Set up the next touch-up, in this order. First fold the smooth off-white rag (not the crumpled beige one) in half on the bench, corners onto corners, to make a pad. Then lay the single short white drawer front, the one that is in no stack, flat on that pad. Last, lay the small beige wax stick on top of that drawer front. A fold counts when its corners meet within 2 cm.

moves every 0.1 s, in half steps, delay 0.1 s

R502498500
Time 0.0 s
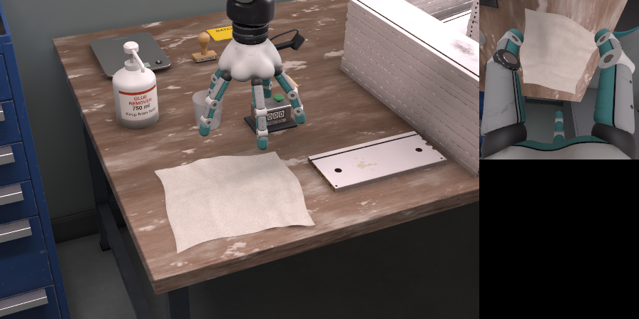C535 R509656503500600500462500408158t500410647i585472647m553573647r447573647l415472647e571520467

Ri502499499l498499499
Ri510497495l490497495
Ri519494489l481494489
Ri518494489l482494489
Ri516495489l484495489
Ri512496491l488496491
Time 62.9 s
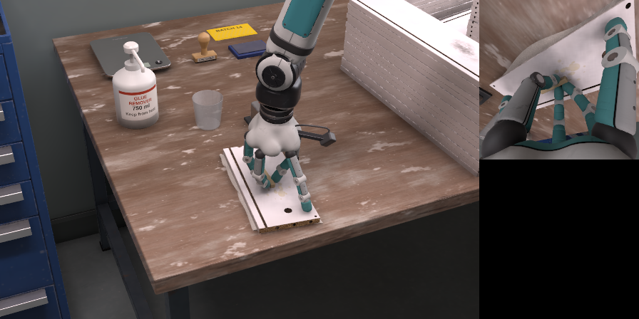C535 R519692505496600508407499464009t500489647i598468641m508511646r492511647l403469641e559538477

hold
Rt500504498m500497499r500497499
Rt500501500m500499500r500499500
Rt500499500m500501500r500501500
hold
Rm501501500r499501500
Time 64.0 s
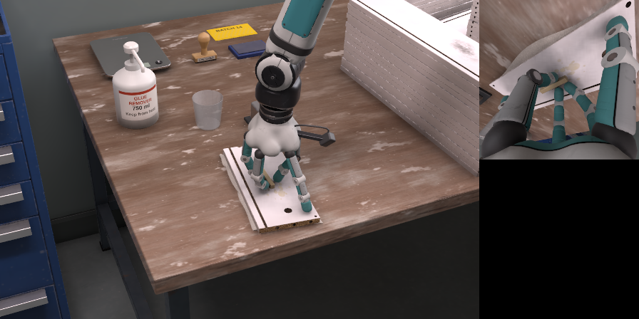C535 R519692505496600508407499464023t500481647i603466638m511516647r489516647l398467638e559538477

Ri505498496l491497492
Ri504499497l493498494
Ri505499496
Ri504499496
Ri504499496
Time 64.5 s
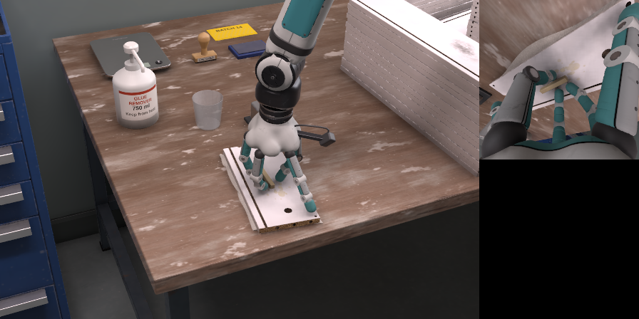C535 R519692505496600508407499464026t500479647i610464632m512517647r488517647l388464630e559538477

hold
hold
R502478500
R504452498
R513428493
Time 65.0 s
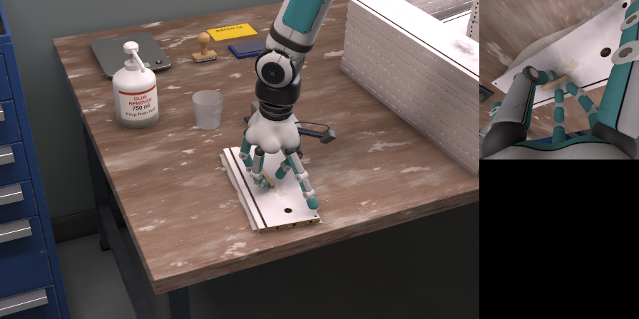C535 R519688505496600508406499465026t500479647i613464629m512517647r488517647l388464629e561534476

R526414487
R541414476
R550426467
R548446469
R537464478
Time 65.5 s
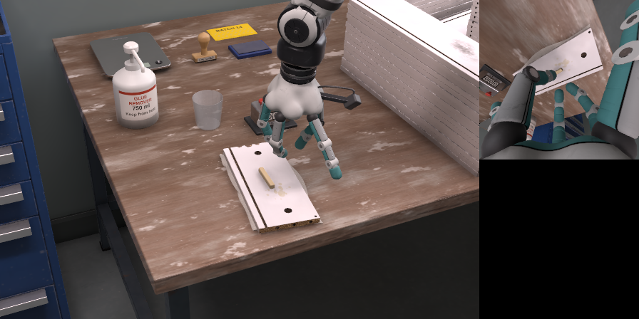C535 R528668499496600509407499464026t500479647i613464629m512517647r488517647l388464629e573519468

R519482490
R506494497
R502498500
hold
hold
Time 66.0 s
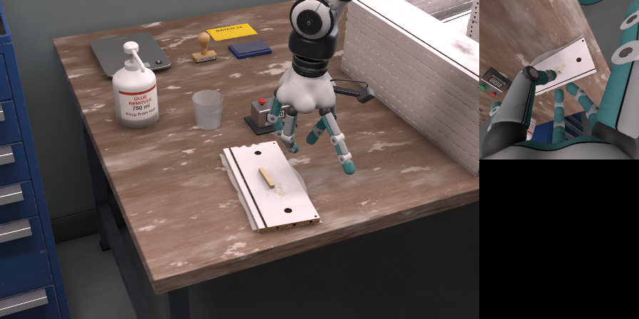C535 R531665497496600508407499464026t500479647i613464629m512517647r488517647l388464629e578515465

hold
hold
hold
hold
hold
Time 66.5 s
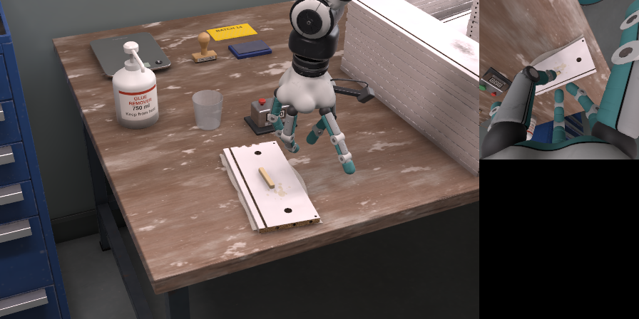C535 R531665497496600508407499464026t500479647i613464629m512517647r488517647l388464629e578515465

done
